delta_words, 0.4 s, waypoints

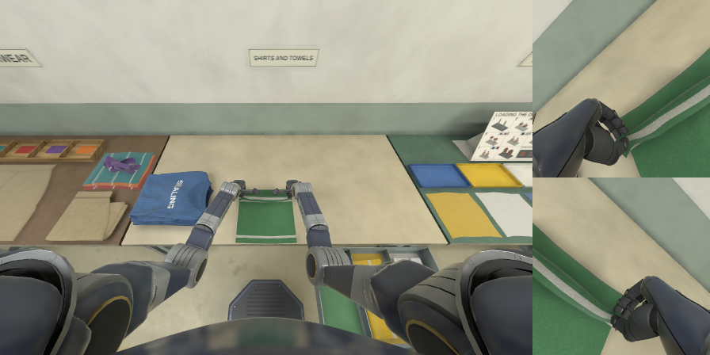R 122 816 465, 0 100 -5, -6 5 100, 1, tips 19 40 124, 21 56 126, 4 54 124, -13 50 122, -28 52 109. L -125 815 465, 0 100 -5, -4 -5 -100, 2, tips 15 -42 122, 21 -58 125, 4 -59 125, -12 -54 122, -27 -57 109. Base. Head 0 54. Camera 1684, 0 81 58, 100 0 0

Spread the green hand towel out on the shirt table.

R right 1 down 23 near 17 tipnear 3 close 1t498515494i499489496m500497499l500500500 L left 1 down 24 near 16 tipnear 3 close 2t502489496i499508497m500504498r500499500l500501500 B500500500 E501500
